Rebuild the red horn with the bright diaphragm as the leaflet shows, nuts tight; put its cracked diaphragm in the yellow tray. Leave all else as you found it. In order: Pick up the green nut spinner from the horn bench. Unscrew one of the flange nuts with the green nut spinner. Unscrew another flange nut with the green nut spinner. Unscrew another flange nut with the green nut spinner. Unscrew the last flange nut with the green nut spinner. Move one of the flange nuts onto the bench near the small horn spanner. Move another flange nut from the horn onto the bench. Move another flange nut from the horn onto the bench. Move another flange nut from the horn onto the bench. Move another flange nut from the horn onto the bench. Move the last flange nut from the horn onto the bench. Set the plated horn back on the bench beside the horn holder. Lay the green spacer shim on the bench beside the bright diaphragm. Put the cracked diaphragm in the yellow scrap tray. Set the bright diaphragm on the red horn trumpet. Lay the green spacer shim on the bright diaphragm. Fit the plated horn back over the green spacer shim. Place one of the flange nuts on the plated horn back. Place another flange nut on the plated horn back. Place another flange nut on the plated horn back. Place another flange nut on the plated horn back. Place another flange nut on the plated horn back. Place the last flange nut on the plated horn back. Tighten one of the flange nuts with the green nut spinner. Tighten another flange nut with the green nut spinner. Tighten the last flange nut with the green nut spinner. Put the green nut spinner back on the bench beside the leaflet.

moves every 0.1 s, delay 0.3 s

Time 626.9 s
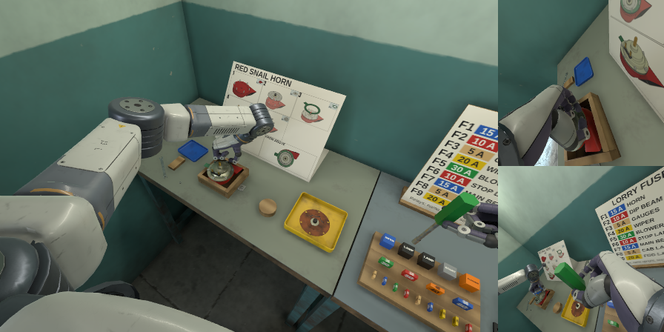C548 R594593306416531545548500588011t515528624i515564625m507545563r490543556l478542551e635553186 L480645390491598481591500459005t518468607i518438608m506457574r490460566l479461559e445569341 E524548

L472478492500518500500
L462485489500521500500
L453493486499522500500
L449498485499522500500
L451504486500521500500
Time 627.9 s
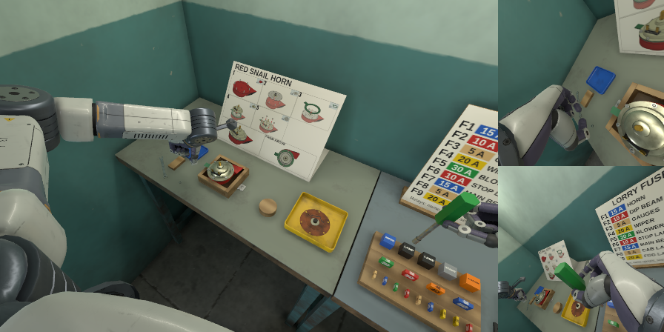C547 R594592306416531545548500588011t515528624i515564625m507545563r490543556l478542551e635553186 L449635381482598489554500416005t518468607i518438608m506457574r490460566l479461559e403556328 E524548

L490528497500513500500
L494518498500508500500
L498509499
hold
L500501500
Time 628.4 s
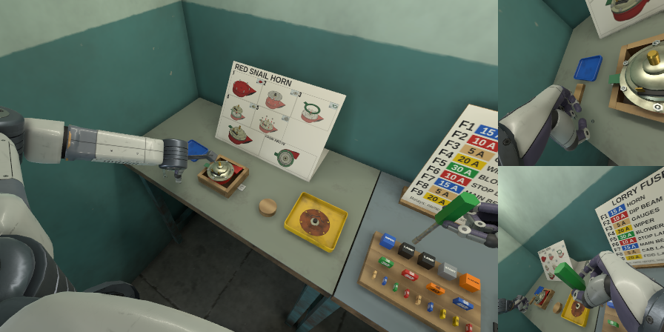C548 R594592306416531545548500588011t515528624i515564625m507545563r490543556l478542551e635553186 L439651378479598495524500403005t518468607i518438608m506457574r490460566l479461559e394558321 E524548

hold
hold
L501500499500498500500
L502501499500496500500
L503504498500494500500
L502508498500493500500
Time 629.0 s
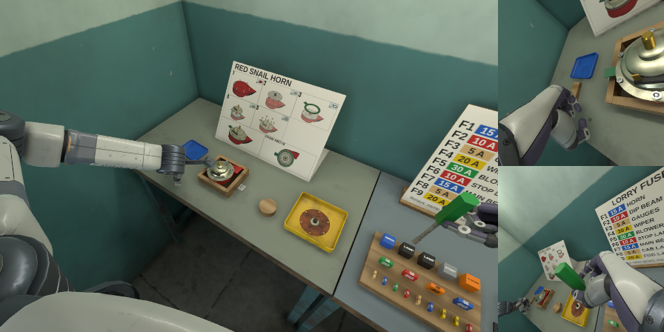C548 R594592306416531545548500588011t515528624i515564625m507545563r490543556l478542551e635553186 L438653378479598496521500402005t518468607i518438608m506457574r490460566l479461559e393559320 E524548

L501511498500495500500
L501512499
L500509500500499500500
L500505500
hold
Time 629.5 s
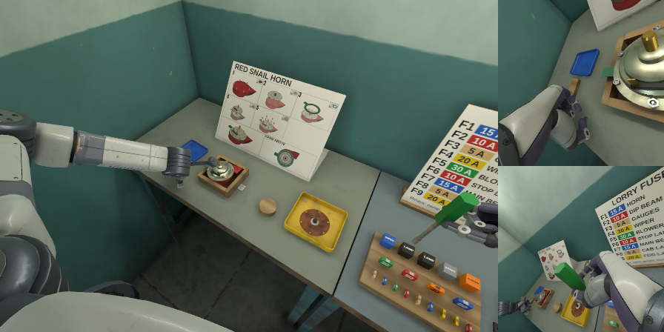C548 R594592306416531545548500588011t515528624i515564625m507545563r490543556l478542551e634553186 L439656377480598494530500405005t518468607i518438608m506457574r490460566l479461559e396561322 E524548

L500501500
hold
hold
Lt500495500i501505501
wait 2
Li500505500
Li500505500
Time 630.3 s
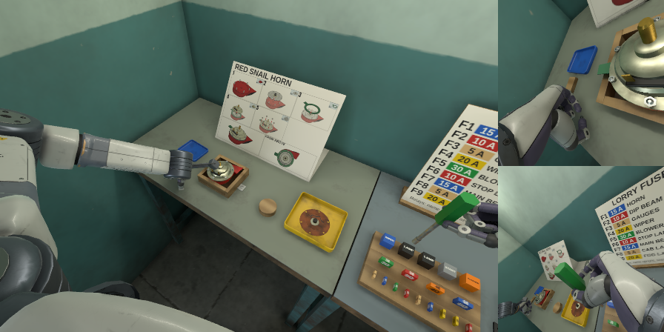C547 R594592306416531545548500588011t515528624i515564625m507545563r490543556l478542551e635553186 L439659377480598494531500405004t518467607i518439608m506457574r490460566l479461559e397562323 E524548

Lt500504500i501505500
Lt500501499i500501500
Lt500498498i500502498m500500498r500499498l500499498
Lt500496498i500502498m500500497r500500497l500500497
Lm500500497
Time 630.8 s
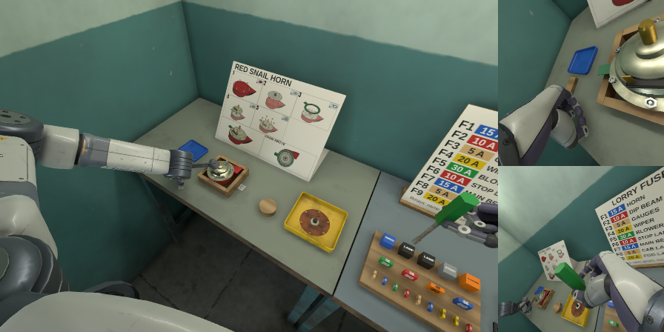C547 R594592306416531545548500588011t515528624i515564625m507545563r490543556l478542551e634553186 L439658377480598494531500405000t518464607i519446608m506457574r490460566l479461559e397562323 E524548

Lm500500497r500500497l500500498
Lm500500497l501499498
Lm500500497r500499498
Li500502500m500500497r499499498l500499498
L500500500
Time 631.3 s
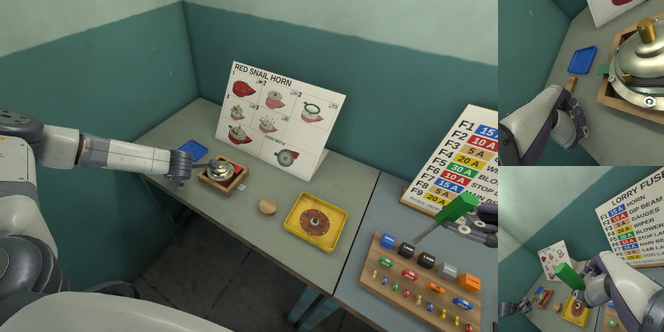C547 R594592306416531545548500588011t515528624i515564625m507545563r490543556l478542551e634553186 L439659377480598494531500405000t518464606i519446607m506457570r491460562l479461556e397562323 E524548

L500498500
L500495500
L500492500m500499500r500499499
L499488499t500498499r500499500
L498487498m500500501
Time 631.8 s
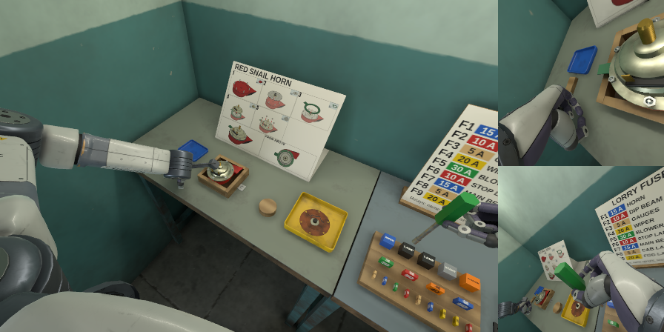C548 R594592306416531545548500588011t515528624i515564625m507545563r490543556l478542551e634553186 L439658377480598494531500405000t517464606i519446608m506457567r490459560l478459554e397562323 E524548

L499491498r500500501l501500501
L500497499
hold
Rt502513496i502489497
hold
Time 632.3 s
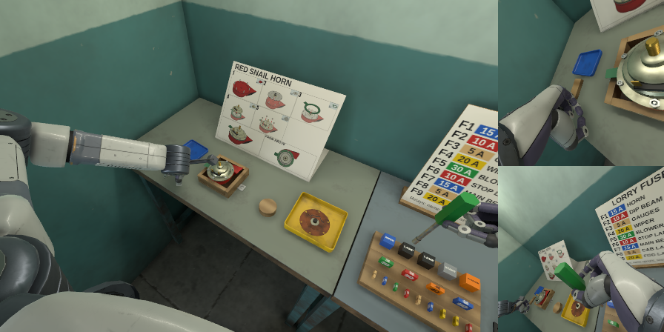C547 R594592306416531545548500588011t515528624i515564625m507545563r490543556l478542551e635553186 L439653376480598494531500405000t517464606i519446608m506456567r490459560l479459554e395560322 E524548

L500499500
L501496500
L503488500500501500500e499493500
L506479501500502500500
L511470501500503500500
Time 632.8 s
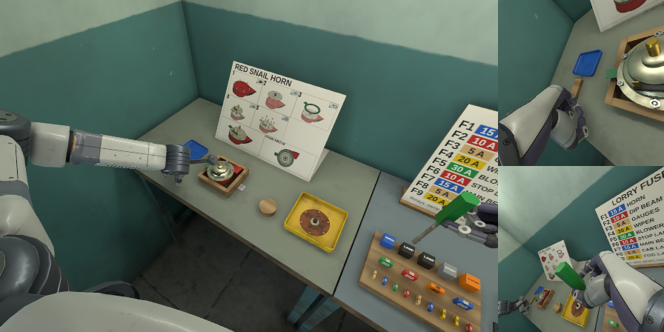C548 R594592306416531545548500588011t515529624i515564625m507545563r490543556l478542551e635553186 L439653376480598494531500405000t517464606i519446608m506456567r490459560l479459555e395560321 E524548

L517463501500504500500
L525464502500505500500
L534473504500505500500
L545484505499506500500e525497521
L553493506499506500500i501503498e536499527
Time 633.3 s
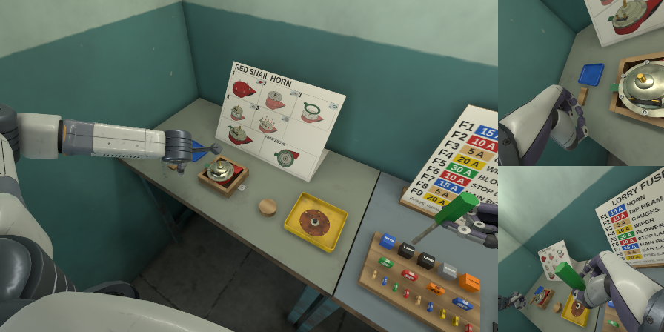C547 R594593306416531545548500588011t515529624i515564625m507545563r490543556l478542551e635553186 L445639377480598495526500403000t517464606i519446608m506456567r490459560l479459555e393556321 E524548

L557499506500505500500e542502528
L557502506500505500500e544506525
L550507505500505500500e540506520
L539513504500504500500
L526516503501503499500
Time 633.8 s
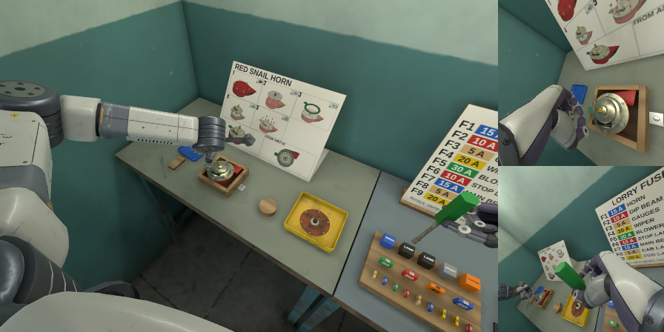C548 R594592306416531545548500588011t515529624i515564625m507545563r490543556l478542551e634553186 L470633379479598497517500401000t517464606i519446608m506456567r490459560l479459555e407555331 E524548

L512514501500502499500
L503509500500501500500
hold
hold
L500500500
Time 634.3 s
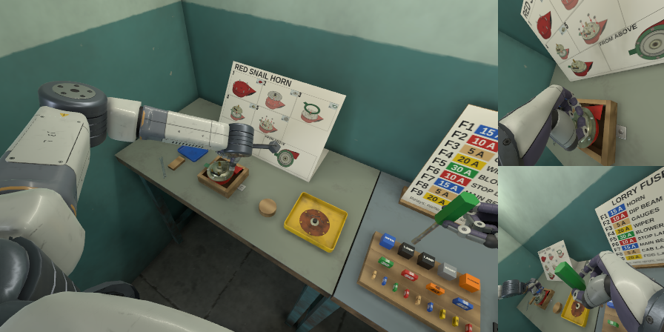C548 R594593306416531545548500588011t515529624i515564625m507545563r490543556l478542551e634553186 L485640381479598497511500401000t517464606i519447608m506456568r490459560l479459555e422559338 E524548

hold
L500501500
L501504500
L502508500
L501509500
L500508501
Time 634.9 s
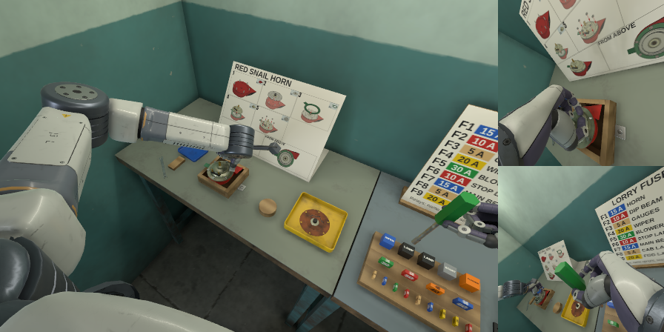C548 R594593306416531545548500588011t515529624i515564625m507545563r490543556l478542551e635553186 L485640381479598498511500401000t517464606i519447608m506456568r490459560l479459555e423560338 E524548

L500506500
L500505500
L500503500
L500502500
L500502500
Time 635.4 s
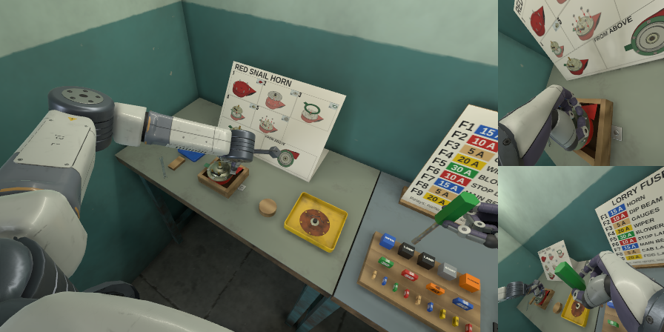C548 R594593306416531545548500588011t515529624i515564625m507545563r490543556l478542551e635553186 L485644381479598498511500401000t517464606i519447608m506456568r490459560l479459555e424562338 E524548

L500502500
hold
L500501500
L500501500
hold
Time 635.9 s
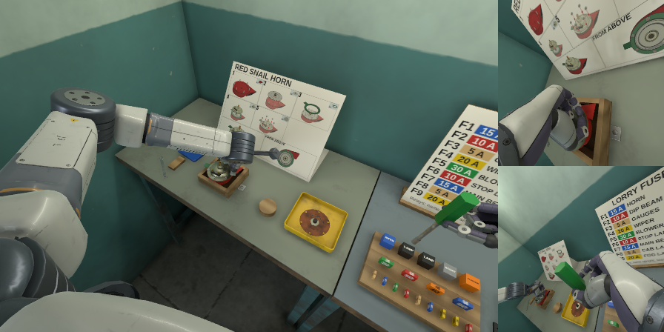C548 R594593306416531545548500588011t515529624i515564625m507545563r490543556l478542551e635553186 L485646381479598498511500401000t517464606i519447608m506456568r490459560l479459555e424563338 E524548

hold
Lt501498500i500502499
Lt500499500i500501500
Lt500501500i500499500
Lt500504500i500496500
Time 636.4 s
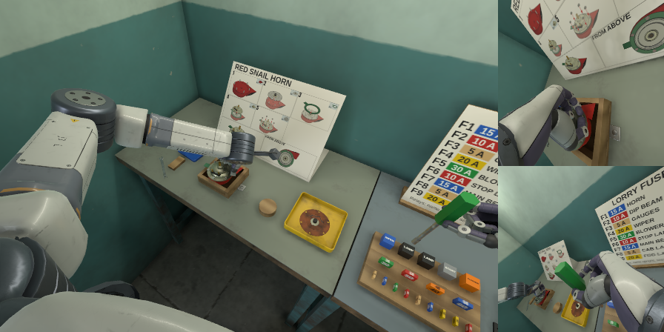C548 R594593306416531545548500588011t515529624i515564625m507545563r490543556l478542551e635553186 L485646381479598498511500401000t517464606i519447608m506456568r490459560l479459555e424563338 E524548

Lt500506500i500494500
Lt500502500i499493500m500500503r500500502l500500502
Lm500500505r500502503l500501503
Lm500500505r500502503l500502503
Lr500501503l500501503
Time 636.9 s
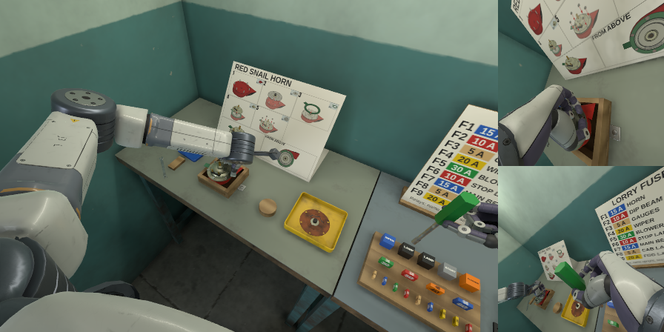C548 R594593306416531545548500588011t515529624i515564625m507545563r490543556l478542551e635553186 L485646381479598498511500401004t517469606i519442608m506456568r490459560l479459555e424563338 E524548

Lm500500502
hold
Lr500500501
hold
L500499500
L500496500
L500489500
L500483500
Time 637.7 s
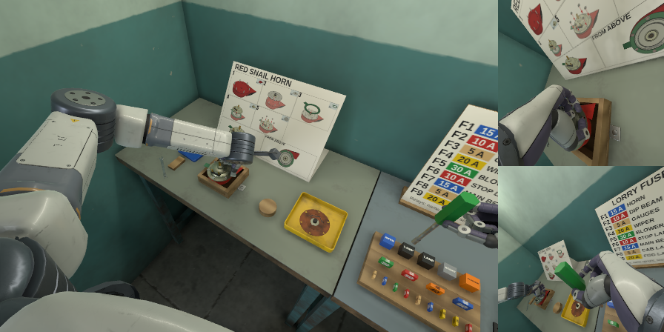C548 R594593306416531545548500588011t515529624i515564625m507545563r490543556l478542551e635553186 L485646381479598498511500401005t517468606i518438608m506457574r490460566l478461559e424563338 E524548

L500476499e494486500
L500472499e494484500
L500474500e496487500
L500482500e495492499
L500491500e499496500
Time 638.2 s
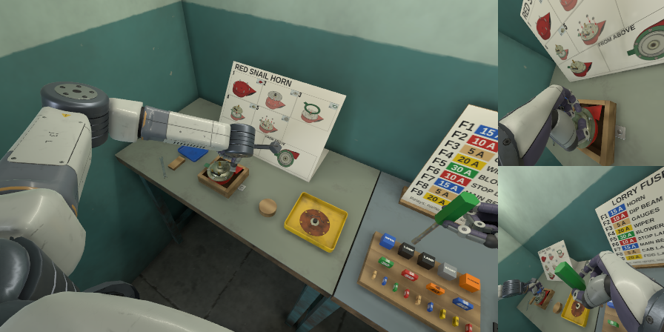C548 R594593306416531545548500588011t515529624i515564625m507545563r490543556l478542551e635553186 L485638381479598498511500401005t517468606i518438608m506457574r490460566l478461559e423560338 E524548

hold
hold
hold
hold
Lt500503504i498496506
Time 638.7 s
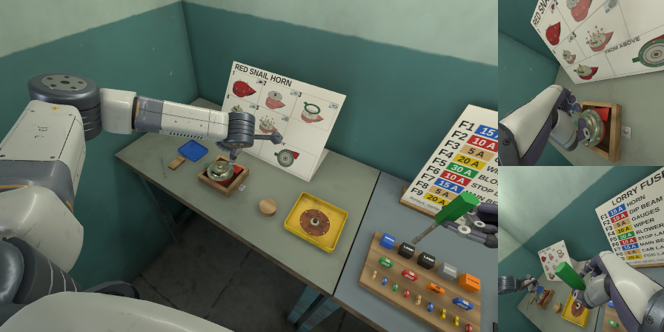C548 R594593306416531545548500588011t515529624i515564625m507545563r490543556l478542551e635553186 L485631381479598498511500401005t517468606i518438608m506457574r490460566l478461559e421556338 E524548

Lt501515514i497482515
Lt500528518i497466517
Lt500537512i499466509
Lt499529503i501476500
Lt498516498i501490497
Lt498506498
Lt498503499
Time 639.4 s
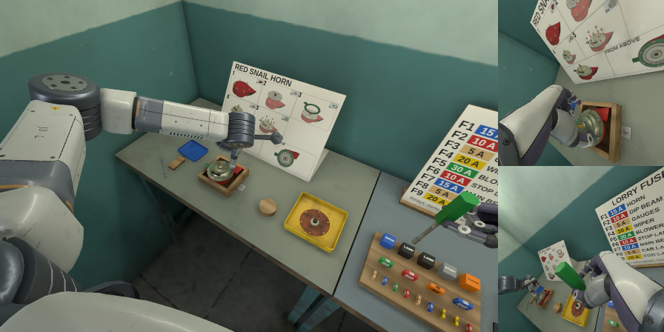C548 R594593306416531545548500588011t515529624i515564625m507545563r490543556l478542551e635553186 L485631381479598498511500401050t518495625i515404626m506457574r490460566l478461559e421556338 E524548

hold
hold
R494500505 L500494500500499499500t500496501i499501500
R487501510 L500486500500497498500t500483501i499511500
R475502519 L500475501501494497500t500484501
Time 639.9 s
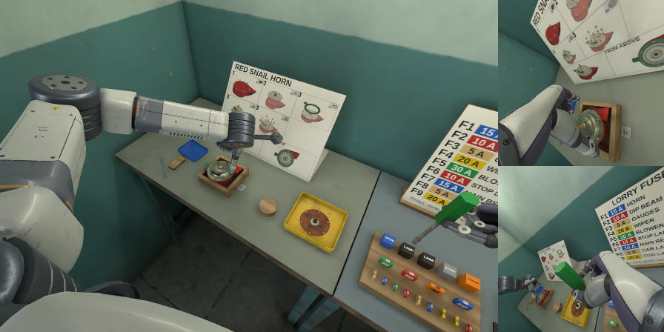C548 R594593306416531545548500588011t515529624i515564625m507545563r490543556l478542551e635553186 L485631381479598498511500401070t515513623i516399625m506457574r490460566l478461559e421556338 E524548

R466504526 L499467501501491497500t500487500i500508499
R456504534500499500500 L499457500501488496500t500487500i500509499e497483500
R451505539500499500500 L499452500501487495500t500487500i500512500e496481499
R448504541 L500449500501487494500t500494500i500511500e498481499
R447505541500499500500 L499449499502486494500t500497500i500505500e500480499
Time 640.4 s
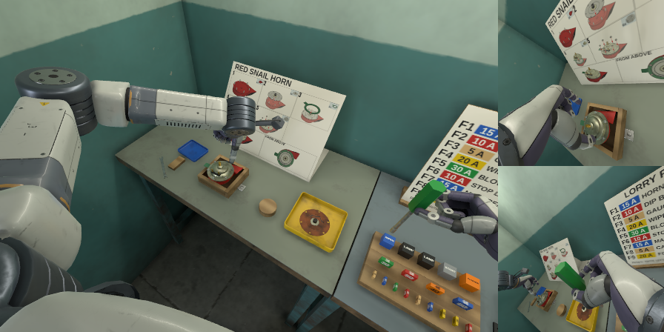C547 R582594315416531545548500588011t515529624i515564625m507545563r490543556l478542551e636559194 L485620381484599497521500402046t515495624i515411625m506457574r490460566l478461559e420553338 E524548

R448504540 L499450499502486495500t500498500i500503500
R448505540e482527562 L499452499502487495500
R447504541e477524562 L500460499502488496500t500499500i500504500
R448504541500500500500 L500472499502490496500t500496499i501506499m500500497r500499498l501500498
R447505541500499500500 L501484499501492497500t500499500i500499500m500500501r500500501l501500500
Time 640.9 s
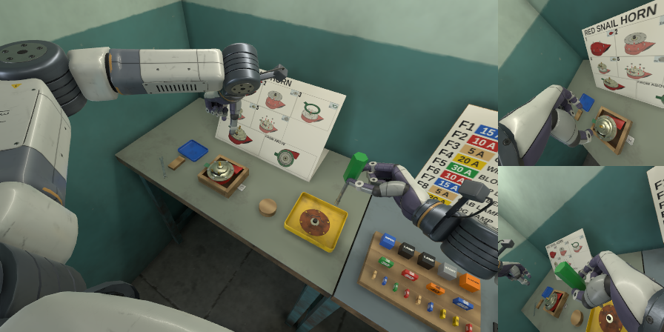C548 R555596336415531543546500589011t515529624i515565625m507545563r490543556l478542551e634575224 L485594381494600498544500410030t515484624i515423625m506457574r490460566l478461559e418543337 E524548

R448505541e463516554 L501492499501495498500m500500501r500500501
R449505538e461512549 L500498499l500500501
R452505535500500499500 Li500499500
R454505531
R458505527500500500500
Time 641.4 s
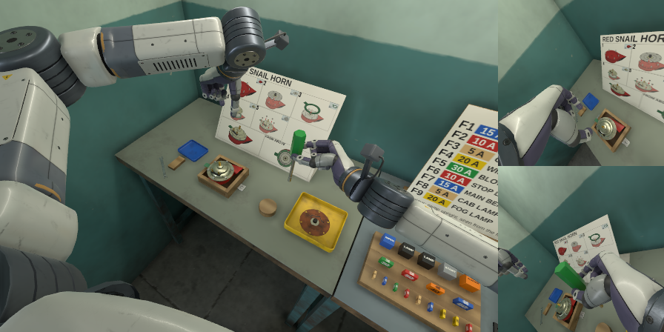C548 R528599357415531542544500590011t515529624i515565625m507545563r490543556l478542551e619586254 L486583380500600500556500417027t515483624i515424625m506457574r490460566l479461559e420539337 E524548

R462505522e465507525
R464505519e466504523
R465504518
R465504517500500500500
R468504515
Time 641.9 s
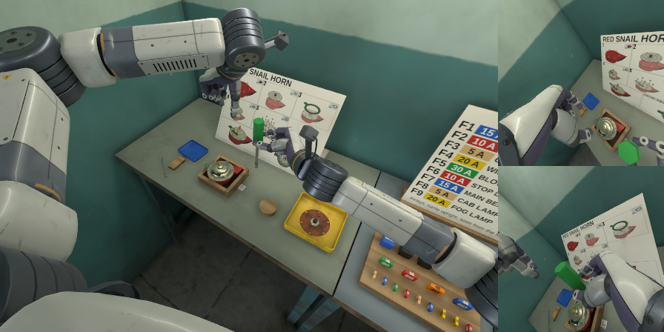C548 R505602371414531542544500590011t515529624i515565625m507545563r490543556l478542551e598591272 L486583380500600500556500417028t515483624i515424625m506457574r490460566l479461559e420538337 E524548

R473503513e472501512
R481502510e480499509
R488501506e487499506
R494500503
hold
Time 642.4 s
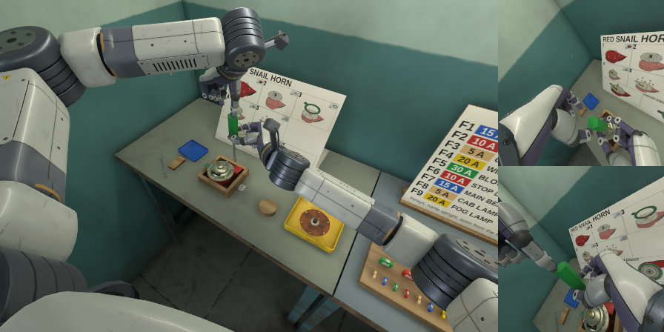C548 R489604379414531541544500590011t515529624i515565625m507545563r490543556l478542551e582593281 L486583380500600500556500417028t515483624i515424625m506457574r490460566l479461559e420538337 E524548

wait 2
L500502501500499500500
L500506501
L499512501500499500500
L499515501500499500500
L499518501
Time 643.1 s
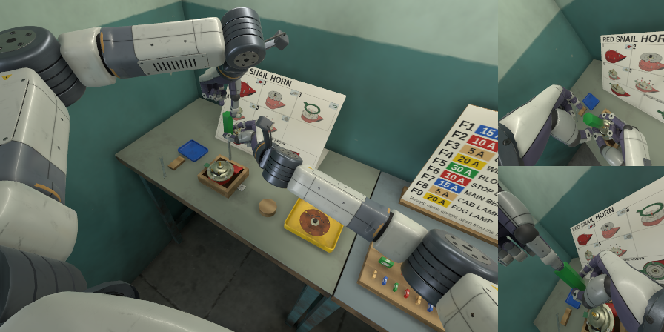C548 R487604380415531542544500590011t515529624i515565625m507545563r490543556l478542551e578592283 L486583380500600500556500417028t515483624i515424625m506457574r490460566l479461559e420539337 E524548

L500517500
L500513500
L500509500
hold
hold
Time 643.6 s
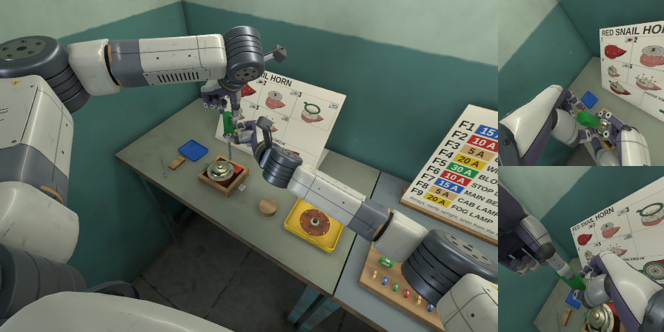C548 R487604380415531542544500590011t515529624i515565625m507545563r490543556l478542551e578592282 L485591381500600500558500418028t515483624i515424625m506457574r490460566l479461559e420542337 E524548

L500500499
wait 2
Lt500495500i500505500
hold
Lt500495500
Lt500496500i500505500
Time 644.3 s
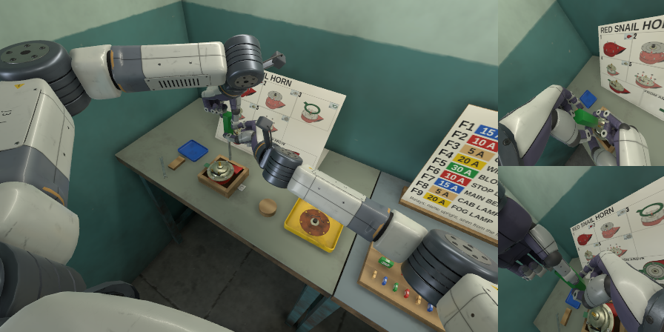C548 R487604380415531542544500590011t515529624i515565625m507545563r490543556l478542551e578592282 L485593381500600500558500418028t515483624i515424625m506457574r490460566l479461559e420543337 E524548

Lt500496500
Lt500496500i500505500
Lt500496500i500505500
Lt500496500i500505500
Rt500512497 Lt500496500i500505500
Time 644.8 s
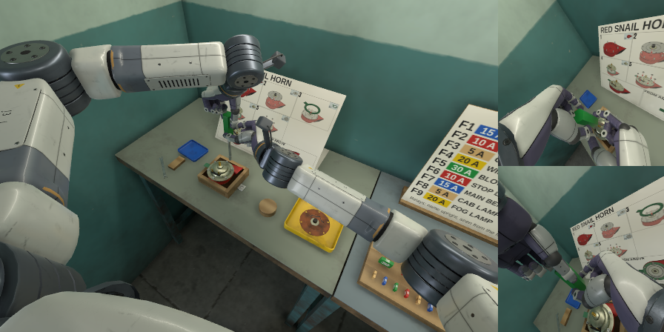C548 R487604380415531542544500590011t515529624i515565625m507545563r490543556l478542551e578592282 L485593381500600500558500418017t515476624i515431625m507457574r490460566l479461559e420543337 E524548

Lt500498499i500503499
Lt500493498i501507498m500500498r500500499l500500499
Lt501488497i502511497m500500497r500500497l500500497
Lt501487497i502512497m500500497l501500497
Lt501487497i502513497m500500497r500500497
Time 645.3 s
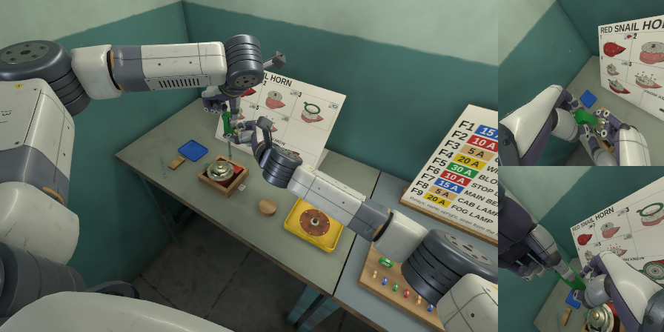C548 R487604380415531542544500590011t515529624i515565625m507545563r490543556l478542551e578592282 L485593381500600500558500418012t515473625i515435626m507457574r490460566l479461559e420543337 E524548

Li502513496m500500497r500500497l501499498
Lm500500497l500500498
Lm500500497r500500497l500500498
Rt501509498i501491498 Lm500500497r500500497l500500498
Rt500503499i500497499
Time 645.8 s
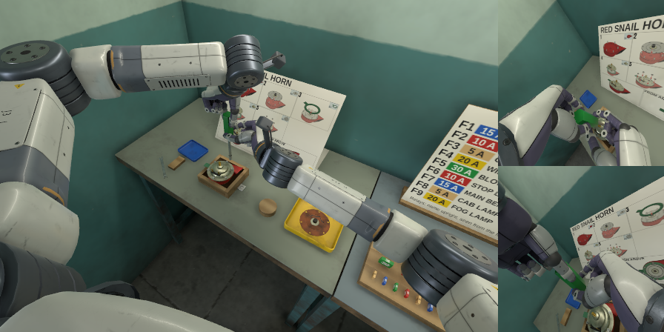C548 R487604380415531542544500590011t515529624i515565625m507545563r490543556l478542551e578592282 L485593381500600500558500418011t515472624i516436626m507456570r490460562l479461556e420543337 E524548

Rt500499500i500501500 Lm500500497r500499498l500499498
Rt500497500i500503500
R500501500t500495500i500505500
Rt500488500i500512500m500499505r500498503l500498504 Lm500499498r499499499l500499499
Rt500491500i500509500m500498507r500497504l500499503
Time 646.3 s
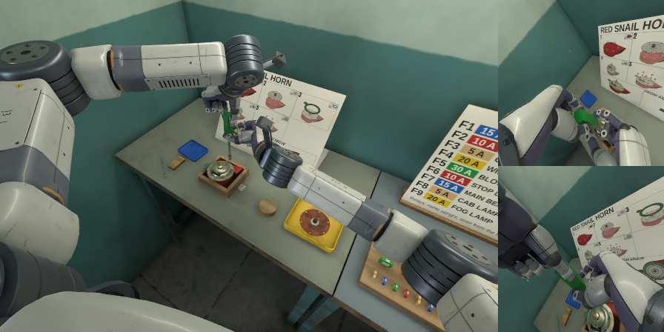C548 R487604380415531542544500590013t515527624i515566625m507545563r490543556l478542551e578592282 L485593381500600500558500418011t515472624i516436625m507456565r490460558l479460553e420543337 E524548

Rm499498508r500499505l501498505
Rm499500506r500499503l501499502 Lr500499499
Rl500500502
Rm500501502r500500502l500500502
Rr500500502
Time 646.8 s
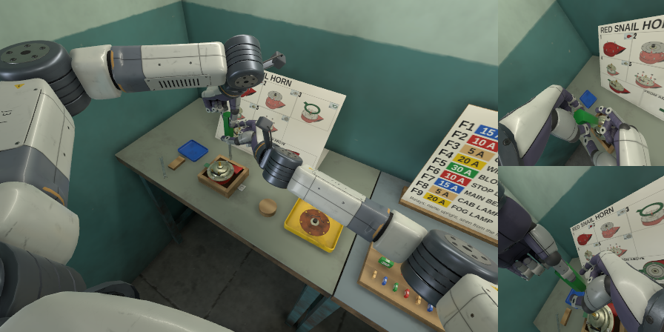C548 R487604380414531542544500590028t514517624i515577625m506543571r490541561l478540555e578592282 L485593381500600500558500418011t515472624i516436625m507455563r490459557l478459551e420543337 E524548

Rr500500502
R503500499r500500502l500500502
R506500497r500500502
R511500495r500500502
R514499493l501500501
R518500491
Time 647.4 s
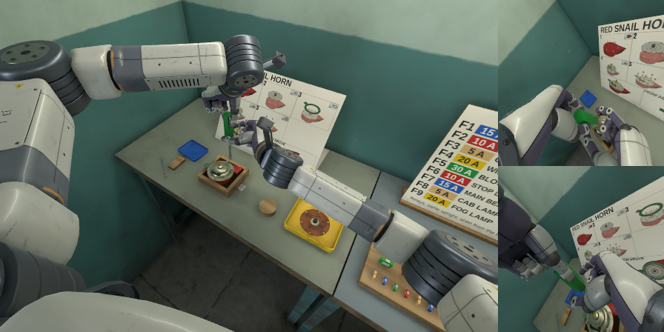C548 R488604380415531542544500590029t514516624i515577625m506544574r490540564l478540558e578592282 L485593381500600500558500418011t515472624i516436625m507455563r490458556l478459551e420543337 E524548

R520501490l501499501e521499490 L500499500500499500500
R519503490e519500490 L500499500500496500500t502487496r500499499
R516505492e515502490 L501498500500492500500
R512510494e509506491 L501498500500486500500e514495504
R508514497e504508492 L501499500500480500500e519488505
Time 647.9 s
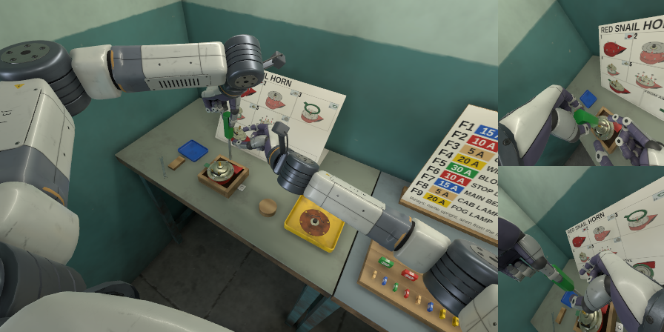C548 R496604376415531542544500590029t514516624i515577625m506544574r490540566l479539560e586593279 L485593381500600500558500419011t515472624i516436625m507455563r490458556l478459551e420543337 E524548

R504518498e499511493 L502502500500476500500e522484505
R501519499e495512494 L501505500500476500500e523483504
R500518500e494511494 L501510500500481500500e518488503
R499515500e494509495 L500514500500487500500e514492502
R499512500e496507496 L500516500e509495501
